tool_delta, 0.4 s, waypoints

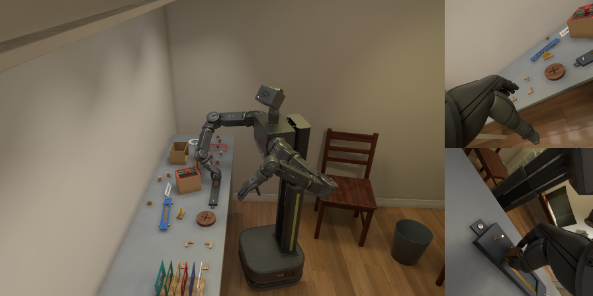R -61 1183 1599, -3 95 -31, 100 -1 -10, 9, tips 13 24 105, 12 55 106, 6 36 61, -8 34 55, -18 33 49. L 115 952 1170, 0 100 0, 98 0 18, 81, tips 13 10 103, 18 -89 104, 3 -90 105, -11 -90 102, -24 -88 86. Base. Camera 2079, -1 50 86, 100 2 0

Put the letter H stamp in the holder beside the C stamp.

R490499470502501508509t500492500i500507500m500500500r500500500l500500500 L500500500 B500500500
